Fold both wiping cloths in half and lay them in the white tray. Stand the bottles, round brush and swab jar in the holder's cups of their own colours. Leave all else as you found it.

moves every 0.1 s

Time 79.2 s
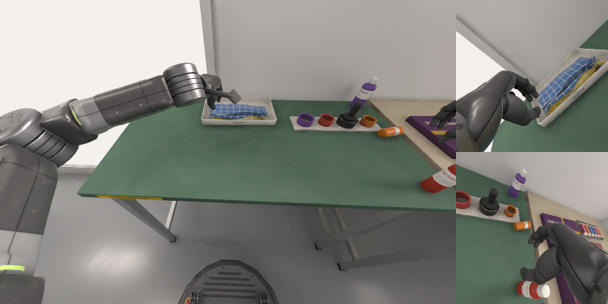C549 R641567320500600501558499582052t515513624i524580625m506580625r490540566l478540559e636549227 L489572368501591541475540412017t515469624i524437625m506437625r490460566l479461559e408551299

R525499450499504500500
R523499460499503500500
R517499473499502500500
R508499486
hold
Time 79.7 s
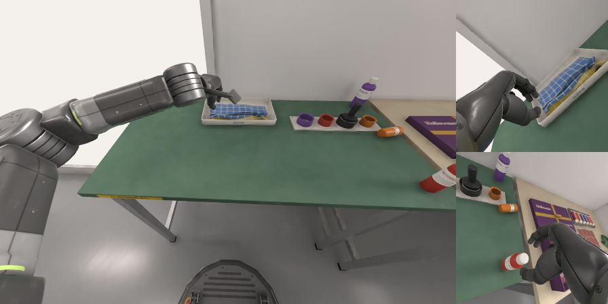C549 R650567303499600501562500579052t515513624i524580625m506580625r490540566l478540559e636554213 L489572368501591541475540412017t515469624i524437625m506437625r490460566l479461559e408551300

hold
R499509499t500502500i500498500m500499500
R499520499t500505500i500495500m500495500
R499524499
R499520499t500505500i500495500m500495500e500505493
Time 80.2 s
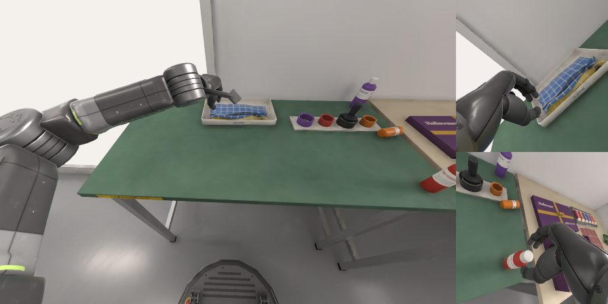C549 R650573303500600500561500579044t515517624i524576625m506576625r490540566l478540559e636555210 L489572368501591541475540412017t515469624i524437625m506437625r490460566l479461559e408551300

R499511499i500495500m500495500e500504497
R499503499t500503500i500495500m500495500e501502499
Rt500503500i500495500m500495500e500500499
Rt500503500i500495500m500495500
Rt500503500i500495500m500495500
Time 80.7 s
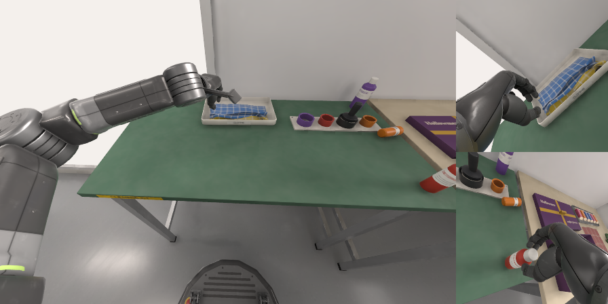C549 R650577303499600500562500579032t515521624i524568625m506569625r490540566l478540559e636556209 L489572368501591541475540412017t515469624i524437625m506437625r490460566l479461559e408551300

Rt500503500i500495500m500495500
Rt500504500i500495500m500495500
Ri500495500m500495500
Rt500504500i500495500m500495500
Rt500501500i500495500m500499500
